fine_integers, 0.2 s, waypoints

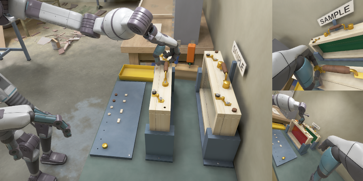R 620 -516 346, 25 15 -96, 84 46 29, 119, tips 21 -14 152, 30 130 154, 6 130 155. L 930 42 257, 0 0 -100, -83 -56 0, 8, tips 24 -37 133, 27 -76 135, 8 -54 92. Base. Camera 952 -830 783, -16 77 -62, 99 15 -6
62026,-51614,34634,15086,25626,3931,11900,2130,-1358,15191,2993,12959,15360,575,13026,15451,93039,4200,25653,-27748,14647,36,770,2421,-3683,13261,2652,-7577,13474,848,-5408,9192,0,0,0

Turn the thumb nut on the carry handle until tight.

61998,-51570,34668,15084,25623,3922,11900,2124,-1353,15192,2996,12954,15362,572,13022,15453,93088,4269,25753,-25587,18304,46,0,2621,-5483,12461,2952,-5977,12574,846,-5308,8855,7,5,-3
